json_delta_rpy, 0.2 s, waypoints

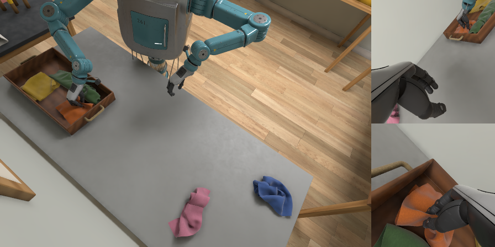R 549 -264 829, -1 -1 -100, 92 -40 0, 0, tips 17 38 126, 24 51 126, 4 49 125. L 438 224 1012, 0 1 -100, -81 58 1, 34, tips 15 -23 125, 21 -72 126, 4 -71 125. Base. Camera 1042 312 1792, -49 0 -87, -22 97 12

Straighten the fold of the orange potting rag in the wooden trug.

{"right": {"position": {"x": 0.5, "y": 0.0, "z": 6.3}, "rotation": {"roll": 0.5, "pitch": -0.2, "yaw": 0.0}, "thumb": {"thumb_x": 0.6, "thumb_y": 20.5, "thumb_z": -7.6}, "index": {"index_x": -4.1, "index_y": -13.5, "index_z": -5.8}, "middle": {"middle_x": 0.5, "middle_y": -5.2, "middle_z": -2.7}}, "left": {"position": {"x": 0.1, "y": 0.0, "z": 0.0}, "thumb": {"thumb_x": 0.1, "thumb_y": 0.2, "thumb_z": 0.0}}, "base": {"forward": -0.1, "left": -0.1, "turn_left": 0.0}}
